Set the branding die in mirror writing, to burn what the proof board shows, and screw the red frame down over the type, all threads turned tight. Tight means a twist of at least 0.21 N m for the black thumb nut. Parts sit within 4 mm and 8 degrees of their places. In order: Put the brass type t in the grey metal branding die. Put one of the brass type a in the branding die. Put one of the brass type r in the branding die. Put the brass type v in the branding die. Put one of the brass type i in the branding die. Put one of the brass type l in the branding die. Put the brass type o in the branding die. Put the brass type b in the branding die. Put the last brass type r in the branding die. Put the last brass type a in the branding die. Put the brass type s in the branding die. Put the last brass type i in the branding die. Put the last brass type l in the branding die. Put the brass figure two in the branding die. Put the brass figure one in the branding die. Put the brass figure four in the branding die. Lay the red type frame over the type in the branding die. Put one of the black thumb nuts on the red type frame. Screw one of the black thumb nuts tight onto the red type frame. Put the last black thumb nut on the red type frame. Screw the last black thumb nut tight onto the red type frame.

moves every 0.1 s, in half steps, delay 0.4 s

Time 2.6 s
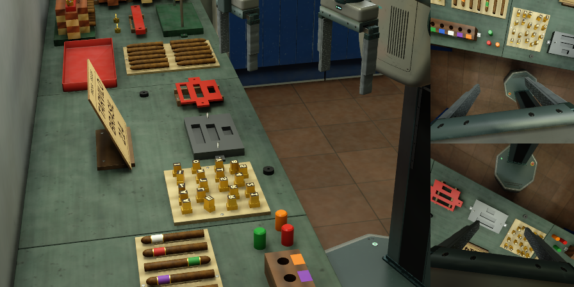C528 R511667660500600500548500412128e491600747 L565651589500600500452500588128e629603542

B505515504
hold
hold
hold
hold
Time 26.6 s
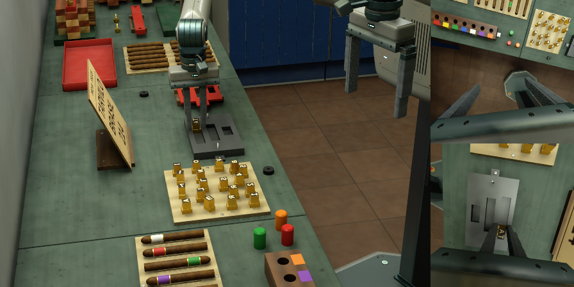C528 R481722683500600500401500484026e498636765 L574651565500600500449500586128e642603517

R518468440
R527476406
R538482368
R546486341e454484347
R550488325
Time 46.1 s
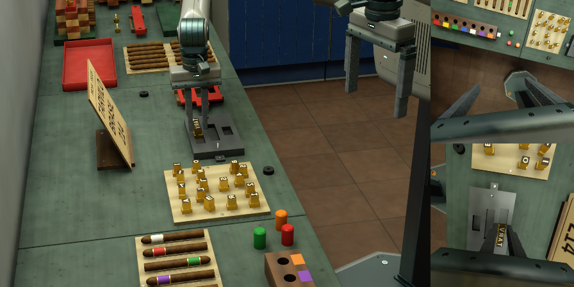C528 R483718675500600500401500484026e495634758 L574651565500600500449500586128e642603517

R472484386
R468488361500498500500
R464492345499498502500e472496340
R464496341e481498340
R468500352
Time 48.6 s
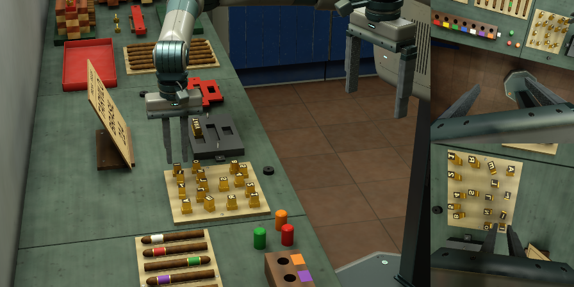C528 R472715626500600500401500483026e488633709 L574651565500600500449500586128e642603517

R501530503
R501522503
hold
hold
hold
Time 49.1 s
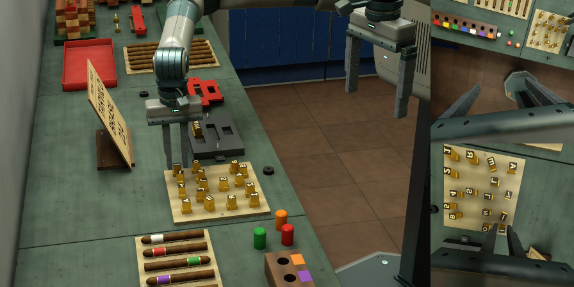C528 R471720626500600500402500482026e488635708 L574651565500600500449500586128e642603517

R504498502500500500474
hold
hold
hold
hold
hold
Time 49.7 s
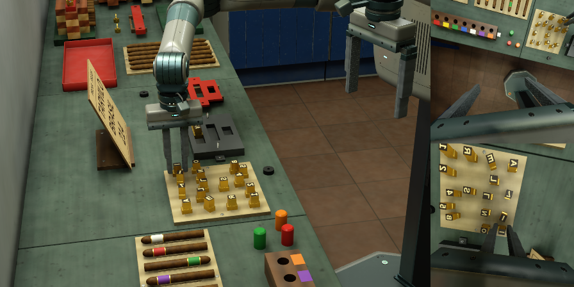C528 R471723626500600500402500481026e488637708 L574651565500600500449500586128e642603517

R501482503
R501464503
R501446503
R501438503
R505444512
R507454524
R516466551
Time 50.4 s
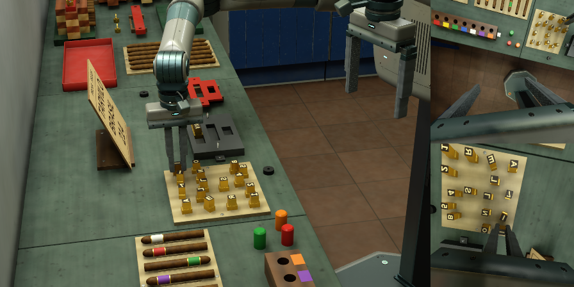C528 R471721626500600500402500481017e488636709 L574651565500600500449500586128e642603517

R522476577
R532484605500502500500e502486603
R539488627e507486619
R543492641
R544498643501502498500
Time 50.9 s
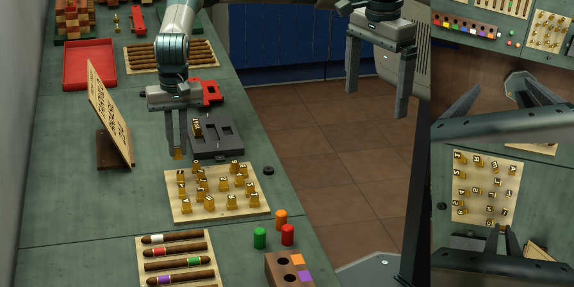C528 R472711629500600500402500481017e488631713 L574651564500600500449500586128e642603517

R540502634
R537508617
R529514590501502498500
R521520563
R513528536
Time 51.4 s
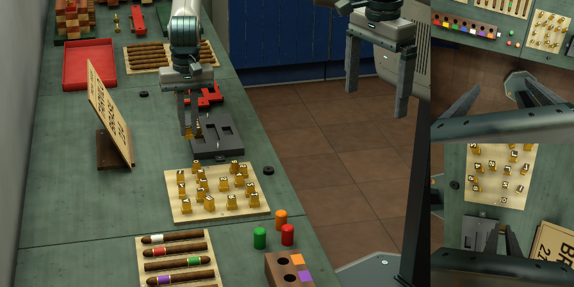C528 R479709653499600499402499482017e489628737 L574651565500600500449500586128e642603517

R507536517
R503534506
R502528501
R502518501
hold
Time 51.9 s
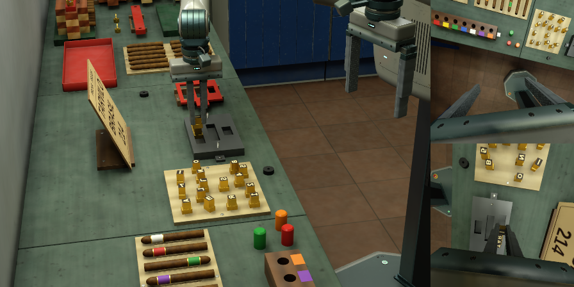C528 R484712670500600500401500483017e493631753 L574651565500600500449500586128e642603517

hold
hold
hold
hold
hold
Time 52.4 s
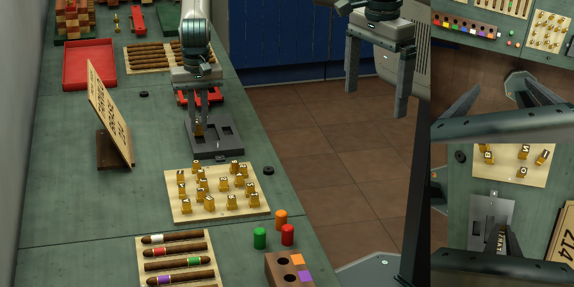C528 R484718671500600500401500483017e493634754 L574651565500600500449500586128e642603517

R503498499
R504498497
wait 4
R500502504
R499506506e500498500
R499510506
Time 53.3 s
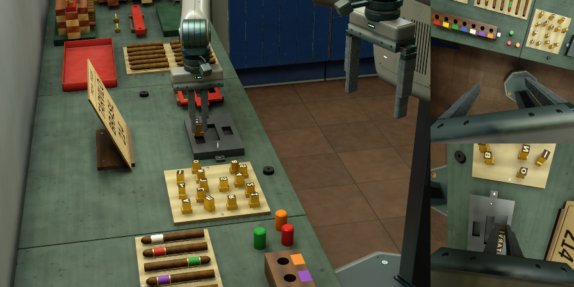C528 R484718670500600500401500483017e493634753 L574651565500600500449500586128e642603517

R500510504
R501510503
R504508502
R504510502
R504510502
R501510503
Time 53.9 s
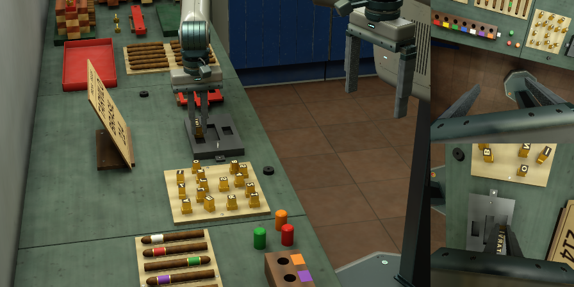C528 R484720671500600500401500484017e493634754 L574651565500600500449500586128e642603517

R501506503
hold
hold
hold
hold
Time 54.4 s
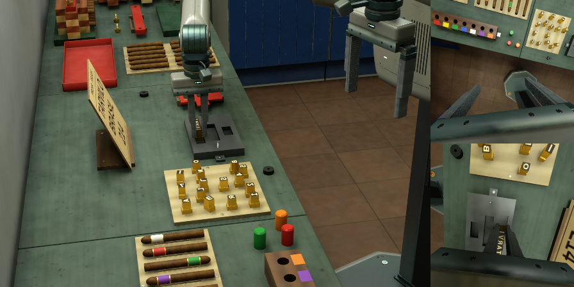C528 R484722671500600500401500483017e493635754 L574651565500600500449500586128e642603517

hold
R503500504
hold
hold
R503500504500500500510
R503500504500500500509
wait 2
R502490501
R502474501
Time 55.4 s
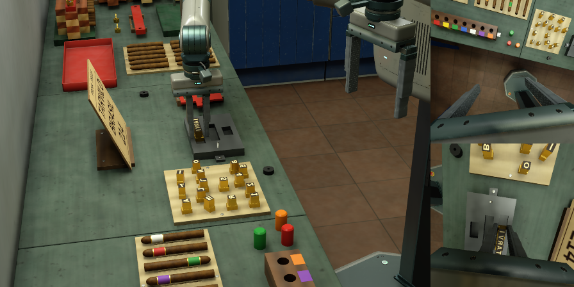C528 R484723672500600500401500483027e493635754 L574651565500600500449500586128e642603517

R502460501
R502450501
R502450492
R502454479
R503464452
R503472418e476480413
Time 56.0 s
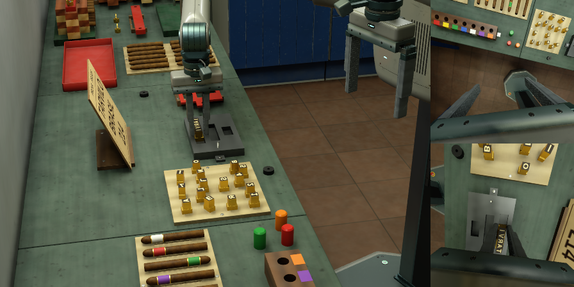C528 R484720672500600500401500483026e494634755 L574651565500600500449500586128e642603517

R505478380500498500500
R507482345
R509488321
R511492309500498500500
R511494304e499498298
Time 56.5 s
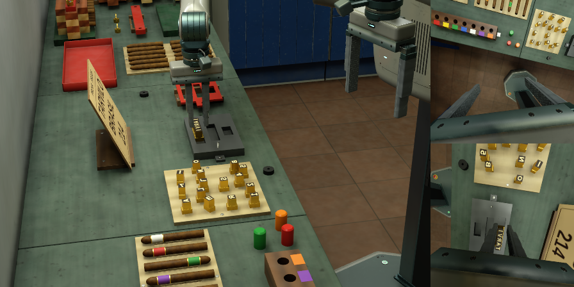C528 R484712666500600500401500483026e492631750 L574651565500600500449500586128e642603517

R509498303e512506298
R509502312e524510309
R508508332
R507514363
R505518401
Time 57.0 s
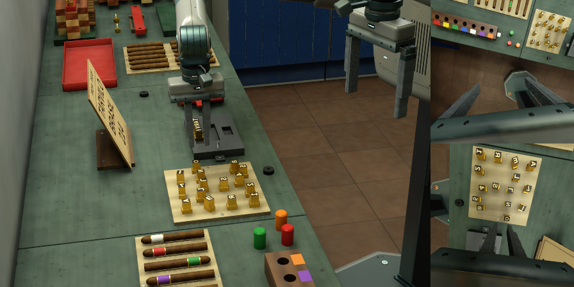C528 R485710632501600501402501482026e488629716 L574651565500600500449500586128e641603517

R503522438
R502522471
R500518491499498502500
R500510500499498502500
hold
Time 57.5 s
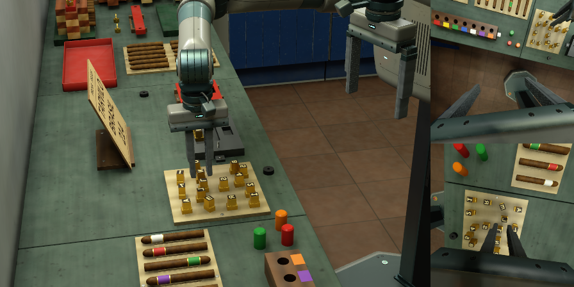C528 R487712601501600501402501482026e494632685 L574651564500600500449500586128e642603517

hold
R501500503
hold
hold
hold
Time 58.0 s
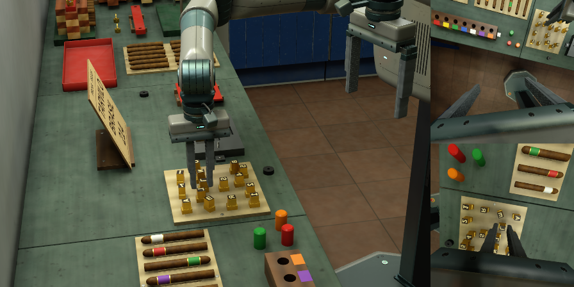C528 R487715597500600500402500481026e495634681 L574651565500600500449500586128e642603517

hold
R500498504
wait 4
R501510503
R501522503
R501532503
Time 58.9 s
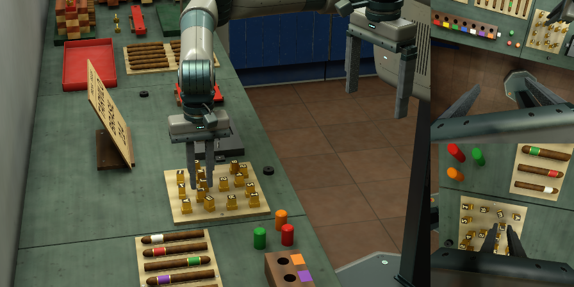C528 R487716597500600500402500481026e495634681 L574651564500600500449500586128e642603517

R501534503
R499528502
R501520503
hold
hold
hold
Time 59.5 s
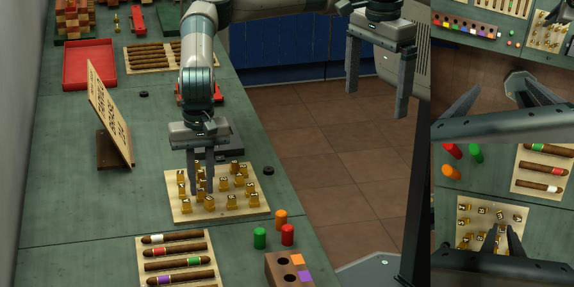C528 R487720597500600500402500481026e495636680 L574651564500600500449500586128e642603517

R501500503500500500474
hold
hold
hold
hold
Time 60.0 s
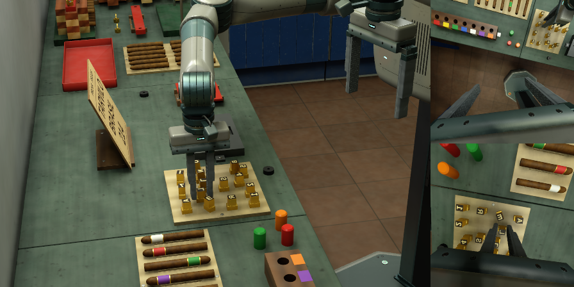C528 R487722597500600500402500481026e495638680 L574651564500600500449500586128e642603517

hold
R501482503
R501464503
R501444503
R502436505
R501442516
R499454531
R500468564
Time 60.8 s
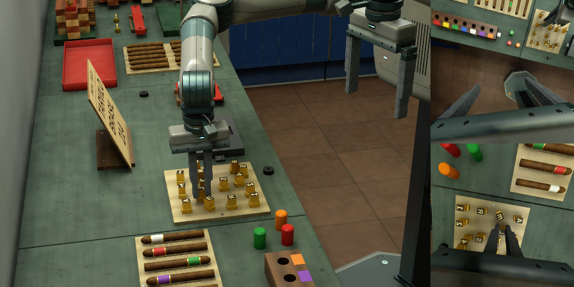C528 R487721597500600500402500481017e495637680 L574651564500600500449500586128e642603517

R499476597
R498484632
R499488660e472486651
R498492678501502498500e479488668
R499494685e489490678
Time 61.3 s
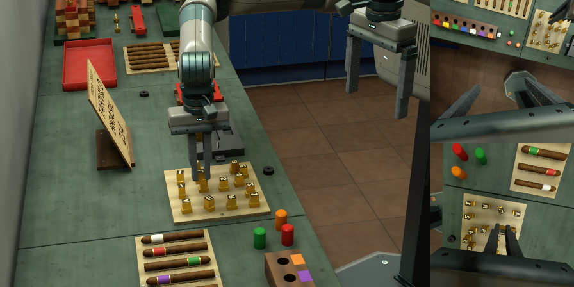C528 R486711600500600500402500481017e494631685 L574651564500600500449500586128e642603517

R500498688501504498500e500496674
R499502685e511502671
R499504669e519504660
R499508647
R502514612
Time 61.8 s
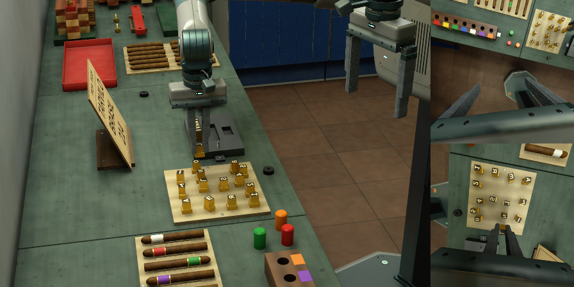C528 R485709630499600500402499481017e488628714 L574651565500600500449500586128e642603517

R502520578
R502528544
R502534522
R502534508
R503528504500502500500
